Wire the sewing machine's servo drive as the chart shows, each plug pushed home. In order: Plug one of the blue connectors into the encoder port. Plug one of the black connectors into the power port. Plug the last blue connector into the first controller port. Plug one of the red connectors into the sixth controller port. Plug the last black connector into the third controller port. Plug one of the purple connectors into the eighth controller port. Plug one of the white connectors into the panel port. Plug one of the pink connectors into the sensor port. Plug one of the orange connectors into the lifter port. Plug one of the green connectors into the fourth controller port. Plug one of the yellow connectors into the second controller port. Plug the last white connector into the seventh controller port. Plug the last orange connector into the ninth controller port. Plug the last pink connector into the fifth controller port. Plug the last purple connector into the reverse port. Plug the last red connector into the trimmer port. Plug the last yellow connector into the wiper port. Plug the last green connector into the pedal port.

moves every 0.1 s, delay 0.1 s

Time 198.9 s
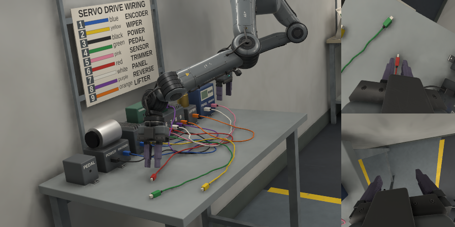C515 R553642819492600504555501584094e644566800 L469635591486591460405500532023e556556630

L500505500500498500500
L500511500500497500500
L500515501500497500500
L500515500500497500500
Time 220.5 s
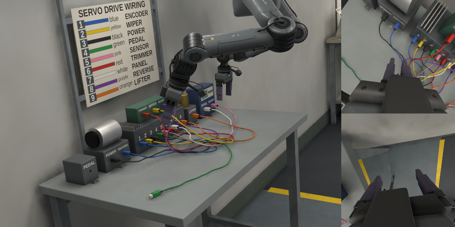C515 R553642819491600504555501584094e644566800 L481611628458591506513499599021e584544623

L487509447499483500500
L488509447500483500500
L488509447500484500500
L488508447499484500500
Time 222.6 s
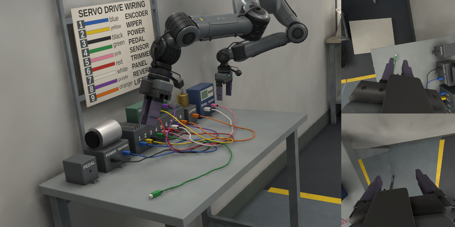C515 R553642819492600504555501584094e644566800 L472590559465591476442500582025e560531613

R500503500 L500503500
R500508500e500508500 L500509500e500506499
R500514500e501516501 L500515500e500514499
R500519500e501520501 L500519500e500520500
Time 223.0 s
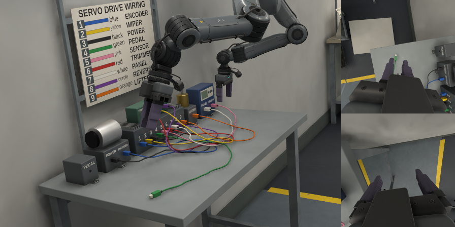C515 R553644819491600504555501584094e644567800 L472593559465591476442500582025e560532612

R500523500e499520499 L500522500e500521500
R500524500e498520498 L500524500e500521500
R500523500e499520498 L500523500e500521500
R500521500e500520500 L500521500e500520500
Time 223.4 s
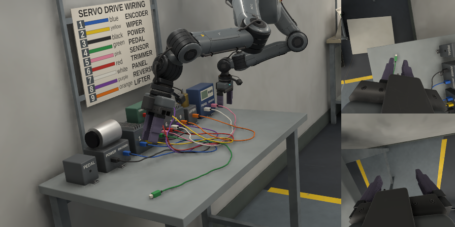C515 R553655819492600504555501584094e644577799 L472603559465591476442500582025e560542613

R500518500e501520501 L501519500e500519500
R500518500e500520500 L500519500e500520500
R500520500e500520499 L500520500e500520500
R500521500e500520500 L500520500e500520500
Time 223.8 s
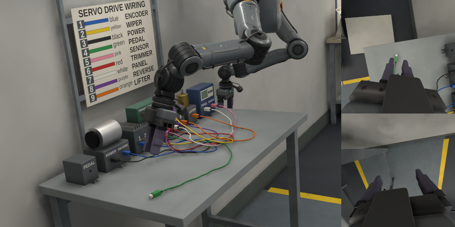C515 R553664819492600504555501584094e644586799 L472612559465591476442500582025e560551613

R500521500e500520500 L500520500e500520500
R500520500e500520500 L500520500e500520500
R500519500e500520500 L500520500e500520500
R500520500e500520500 L500520500e500520500
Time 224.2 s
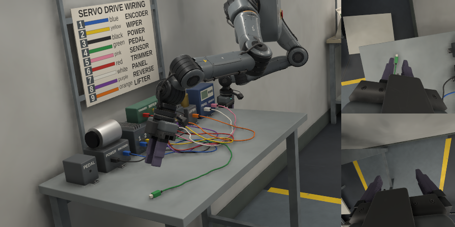C515 R553673819491600504555501584094e644595799 L472622559465591476442500582025e560560613

R500520500e500520500 L500520500e500520500
R500519500e500520500 L500519500e500520500
R500518500e501520501 L500519500e500520500
R500517500e501520501 L500517500e500519500
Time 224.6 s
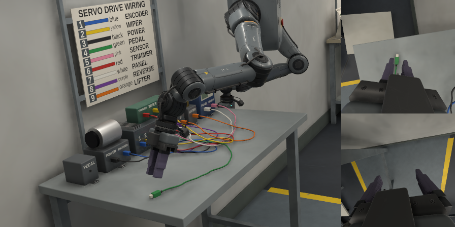C515 R553682819491600504555501584094e644604799 L472630559465591476442500582025e560569613

R500514500e502519502 L500513500e500517499
R500508500e501512501 L500507500e499511499
hold
hold
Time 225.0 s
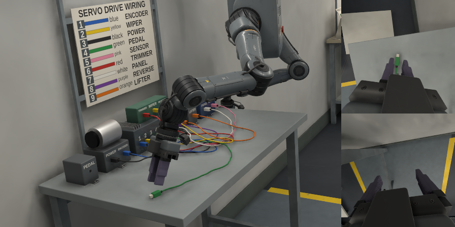C515 R553686819491600504555501584094e644611800 L472635559465591476442500582025e560576612

hold
R500501500
L500501500
Le498505502
Le494516509
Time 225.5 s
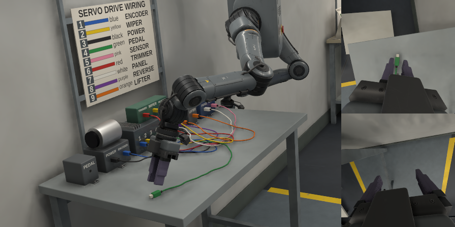C515 R553686819492600504555501584094e644611800 L472635559465591476442500582025e560576612

Le490525515
Le487527518
L500501500e485526519
Le483524520
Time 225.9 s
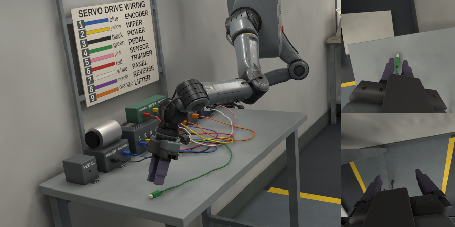C515 R553687819492600504555501584094e644611800 L472635559465591476442499582025e556585618

Le482522521
Le481520521
Le481518522
Le481516522
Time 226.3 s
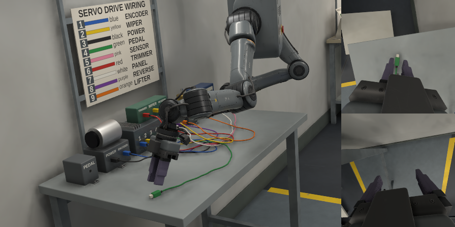C515 R553687819491600504555501584094e644611800 L472635559465591476442499582025e547595626

Le483514522
Le484513522
Le487512521
Le489511520
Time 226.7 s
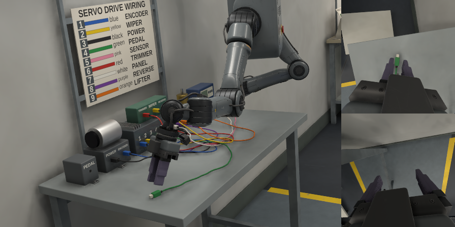C515 R553686819491600504555501584094e644611800 L472635559465591476442499582025e538601636

Le492509518
Le494508516
Le495508515
Le496507514
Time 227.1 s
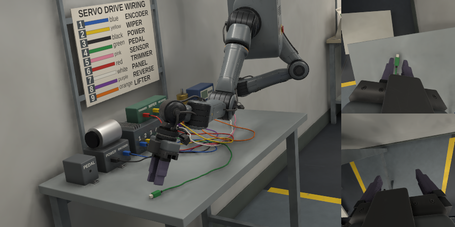C515 R553687819492600504555501584094e644611800 L472635559465591476442499582025e533605643

Le497506512
L500500500
Le500503505
hold
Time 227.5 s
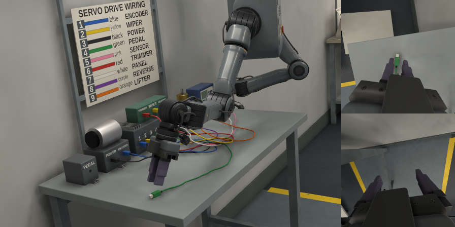C515 R553687819491600504555501584094e644611800 L472635559465591476442499582025e531607648

hold
L500501500
L500505500500498500500
L500510500500496500500
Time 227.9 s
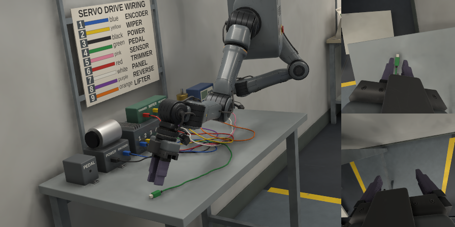C515 R553687819492600504555501584094e644611800 L472635559465591476442500582025e530607649

L500514500499495500500
L500516500499496500500
L501513500500498500500
L500508499
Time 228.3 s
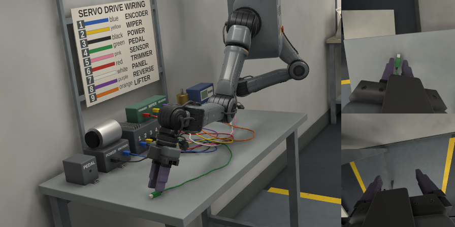C515 R553687819492600504555501584094e644611800 L472641559467590473437500578025e534609649

L500504499
hold
hold
L500500500500500500475
hold
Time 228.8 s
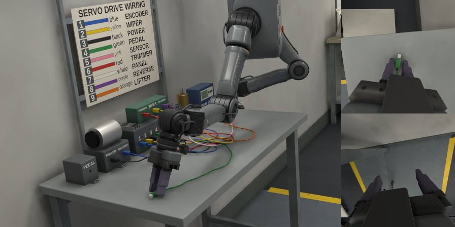C515 R553687819492600504555501584094e644611800 L472643559467590473437500578025e535609649

hold
hold
hold
hold
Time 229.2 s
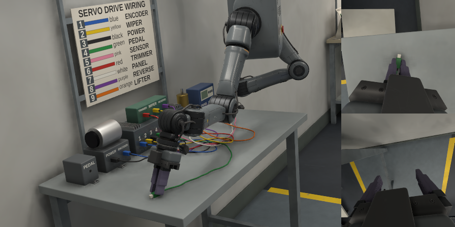C515 R553687819492600504555501584094e644611800 L472643559467591473437500577013e535609649

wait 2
L499493501
L498484502500501500500
L496477503500505500500
L493474505500510500500
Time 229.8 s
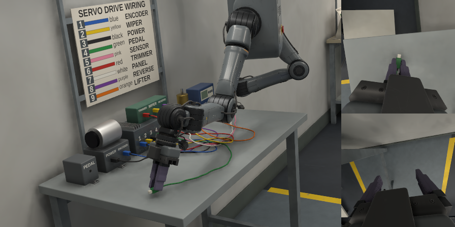C515 R553687819492600504555501584094e644611800 L472639559467590473438500579013e533609649

L487478510500515500500
L482483514500517500500
L479489516501517500500
L479494517501518500500
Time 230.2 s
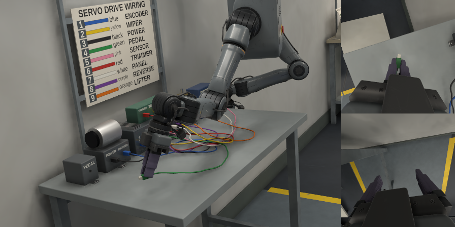C515 R553687819491600504555501584094e644611800 L465630564461590482458500591013e525605650

L480497517500518500500
L481499516500517500500
L481501516500517500500
L481501515500518500500
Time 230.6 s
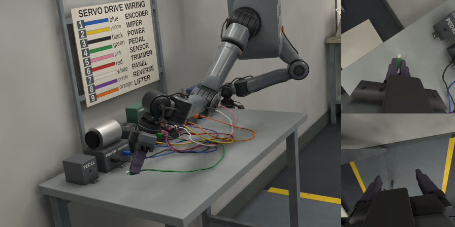C515 R553687819492600504555501584094e644611800 L456629571458591493484500599013e518600650

L482501515500518500500
L482502516500517500500
L482502516500517500500
L482503516500518500500
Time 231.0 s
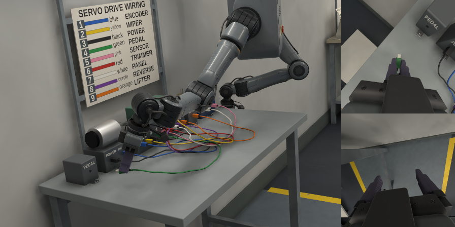C515 R553687819492600504555501584094e644611800 L447630577458591505511500599013e513595648

L481503516500518500500
L481504516500517500500
L480505517500517500500
L479505518500517500500
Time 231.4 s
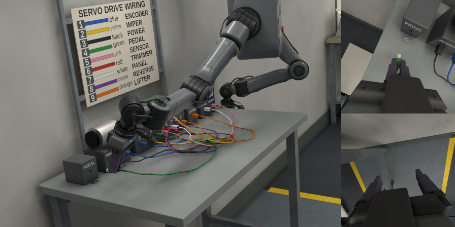C515 R553687819491600504555501584094e644611800 L438631584461591516538500592013e511589644

L480505517500514500500
L483505515500511500500
L487505512501507501500
L490504508
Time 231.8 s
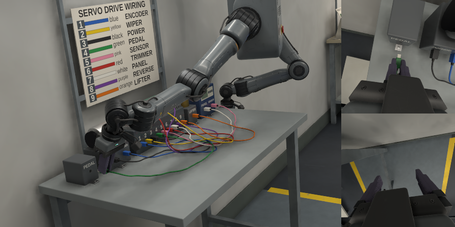C515 R553687819491600504555501584094e644611800 L429634591465591524556500583013e509582639

L493503505
L496501503
hold
hold
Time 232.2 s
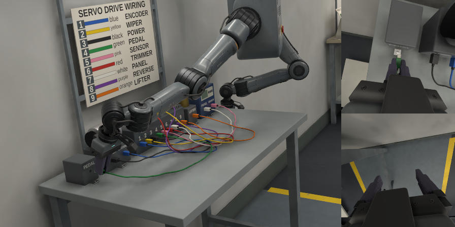C515 R553687819492600504555501584094e644611800 L427635593465590524557500582013e508580639

hold
L496501501499501499500
L493501502
L492500502
L493500503
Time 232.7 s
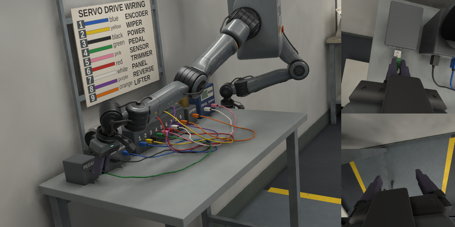C515 R553687819492600504555501584094e644611800 L425635593466591524557500582013e507579639

L494500504
L494500505
L494499505
L494498505
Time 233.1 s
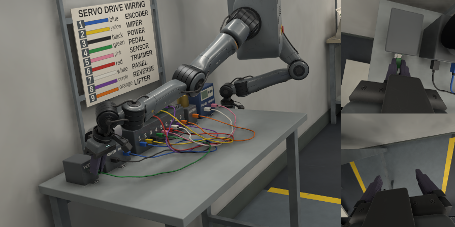C515 R553687819492600504555501584094e644611800 L422635594466591524557500582013e506577639

L494498505
L494498504
hold
hold
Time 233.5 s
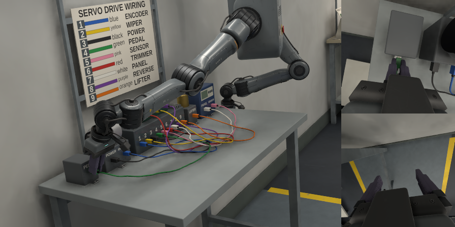C515 R554687818492600504555501584094e644611800 L421635595467592523557500582013e506576639

L493499505502500503500
L491500507503500504500
L489500508503500504500
L488499509502500504500
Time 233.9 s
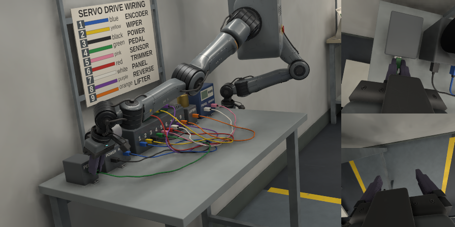C515 R554687818492600504555501584094e644611800 L421635595466591524557500582013e506576639

L490499508
L491499506
L496500503500500501500
L501500499499500500500
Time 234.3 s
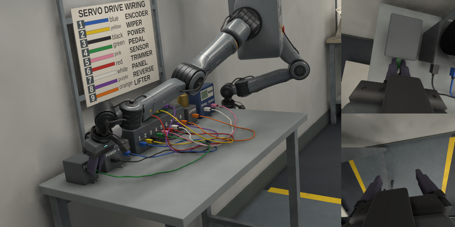C515 R554687818492600504555501584094e644611800 L420635596465590525557500582013e505576639

L502500499
L501500499500500500500
hold
hold
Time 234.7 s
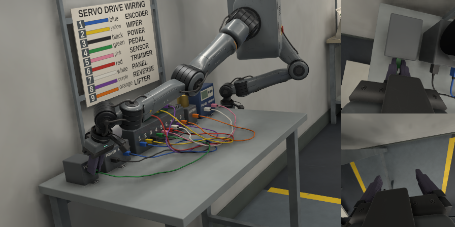C515 R553687819492600504555501584094e644611800 L420635596465591524557500582013e506577639

L501500500500500499510
L501500499500500499506
hold
hold
